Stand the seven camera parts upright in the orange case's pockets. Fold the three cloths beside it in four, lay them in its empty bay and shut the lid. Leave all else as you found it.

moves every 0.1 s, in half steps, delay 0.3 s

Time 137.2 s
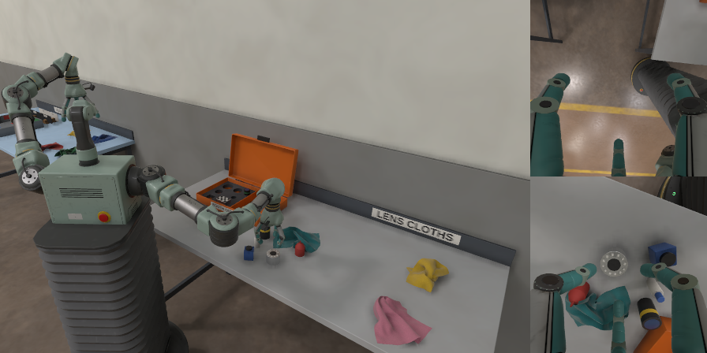C527 R510726546500600500436500576071t500456646i537522646m462522646e467674490 L284625663500600500600500497142t500582647i571459647m429459647e253593606

R500542497
R498538499
R498530499
R498520499
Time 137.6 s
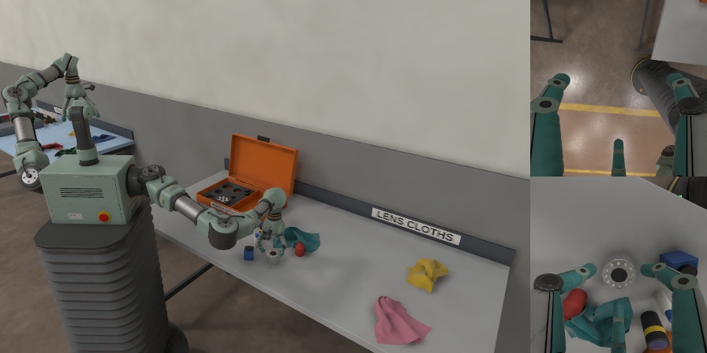C527 R511734545500600500433500574072t500456646i538522646m462522646e466676490 L284625663500600500600500497142t500582647i571459647m429459647e252593606

hold
hold
Rt500504500i497498500m504498500
Rt500505500i496497500
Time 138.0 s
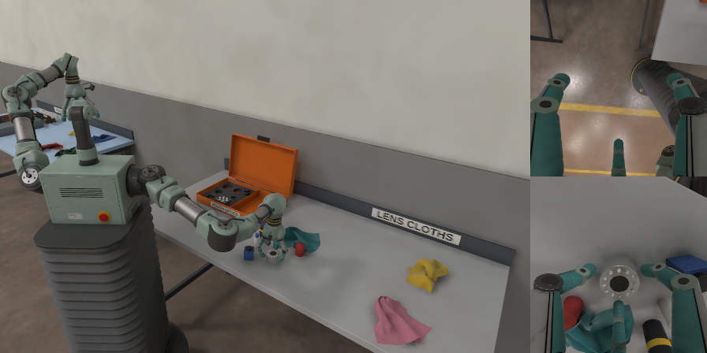C527 R511739545500600500433500574072t500456646i538522646m462522646e466678491 L284625663500600500600500497142t500582647i571459647m429459647e252593606

Rm504498500
Rt500505500i496498500m504498500
Rt500505500i496498500m504498500
Rt500505500i496498500m504498500
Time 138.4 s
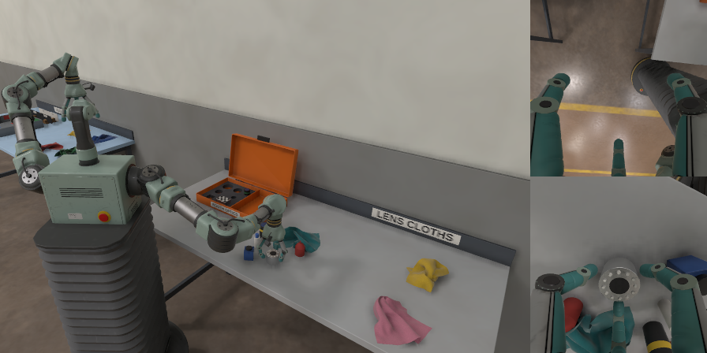C527 R511740545500600500433500574065t500460646i535520647m465520646e466678491 L284625663500600500600500497142t500582647i571459647m429459647e252593606

Rt500505500i496498500m504497500
Rt500499500i501500500m504497500
Rt500499500i501500500m504498500
Rt500505499i494496499m505497499
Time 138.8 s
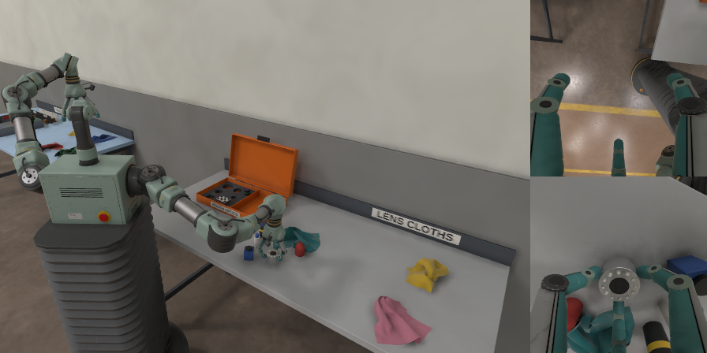C527 R511740545500600500433500574056t500465647i532518647m469518646e466678491 L284625663500600500600500497142t500582647i571459647m429459647e252593606

Rt500513496i485491495m513493495
Rt500519494i477487491m520488491
Rt500519493i477487490m521488490
Rt500518494m521488491
hold
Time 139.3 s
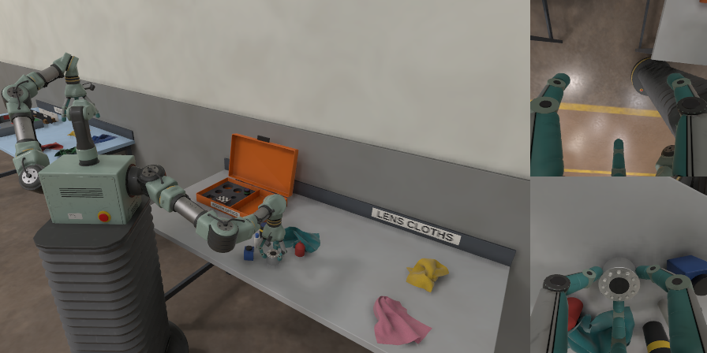C527 R511740545500600500433500574052t500466646i531518646m472516646e466678491 L284625663500600500600500497142t500582647i571459647m429459647e252593606

hold
R498486499
R498472499
R498448499
R497424498
R497404498e511452499
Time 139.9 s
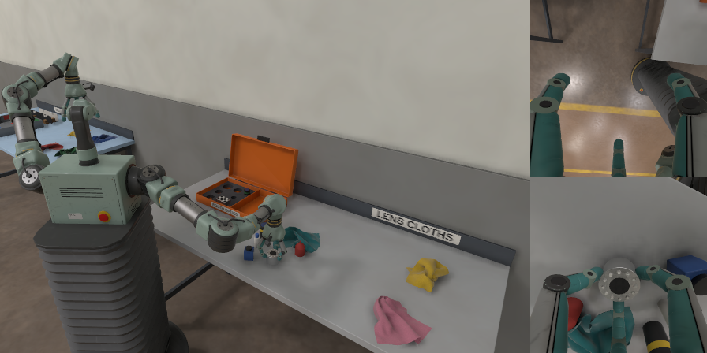C527 R511738545500600500433500574051t500467646i530518646m472516646e466677491 L284625663500600500600500497142t500582647i571459647m429459647e252593606

R496394502
R492394517
R484404536500498500500
R471430572499496502500
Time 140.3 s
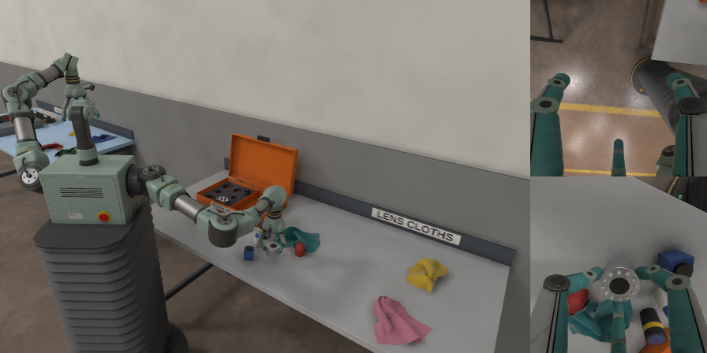C527 R511726545501600500433500574051t500467646i530518646m472516646e467670490 L284625663500600500600500497142t500582647i571459647m429459647e252593606

R462458602499494502500
R454480625500494500500e553500581
R449490634500494500500e553510588
R447494637500494500500e554508602
